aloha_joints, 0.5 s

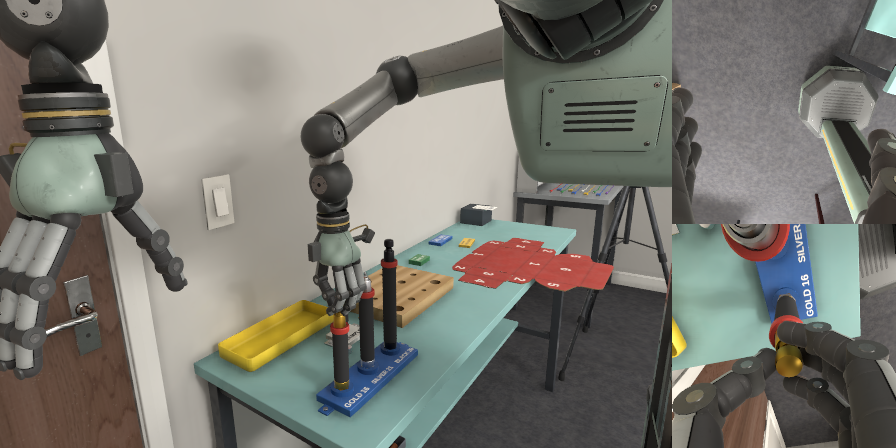R joints 84 15 -109 101 -71 -10 13, 439 -35 167, 0 -1 -100, -95 30 0, 13, tips 0 -13 144, 23 5 143, 0 18 147, -23 5 143. L joints 146 73 -144 121 -83 12 -138, 407 421 368, 0 0 -100, 0 -100 0, 126, tips 0 76 145, 23 -74 147, 0 -74 147, -23 -74 147. Torso joints 941. Base. Camera 60 624 524, 48 -84 -26, -87 -48 -4
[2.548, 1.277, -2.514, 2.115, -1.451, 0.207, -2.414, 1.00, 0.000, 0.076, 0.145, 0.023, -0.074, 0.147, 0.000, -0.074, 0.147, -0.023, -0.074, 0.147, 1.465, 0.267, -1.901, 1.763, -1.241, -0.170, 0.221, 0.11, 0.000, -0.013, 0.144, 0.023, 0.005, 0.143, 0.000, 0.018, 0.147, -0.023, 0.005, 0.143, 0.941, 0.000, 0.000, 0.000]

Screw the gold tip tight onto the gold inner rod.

[2.555, 1.275, -2.511, 2.115, -1.458, 0.214, -2.414, 1.00, 0.000, 0.076, 0.145, 0.023, -0.074, 0.147, 0.000, -0.074, 0.147, -0.023, -0.074, 0.147, 1.465, 0.278, -1.890, 1.781, -1.252, -0.175, 1.396, 0.00, 0.000, -0.001, 0.138, 0.023, 0.005, 0.143, 0.000, 0.002, 0.141, -0.023, 0.005, 0.143, 0.938, 0.000, 0.000, 0.000]
